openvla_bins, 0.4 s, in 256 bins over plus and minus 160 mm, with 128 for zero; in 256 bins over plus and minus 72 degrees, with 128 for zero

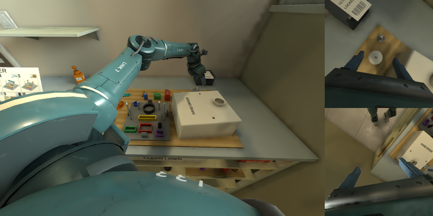R 347 -25 102, 0 73 68, -74 -46 49, 110. L 234 -179 687, 45 52 73, 39 62 -68, 82. Base. Head 42 43. Camera 486, 0 -73 -68

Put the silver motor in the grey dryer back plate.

128 128 128 128 128 128 255 131 133 139 129 123 122 190 128 128 128 128 128
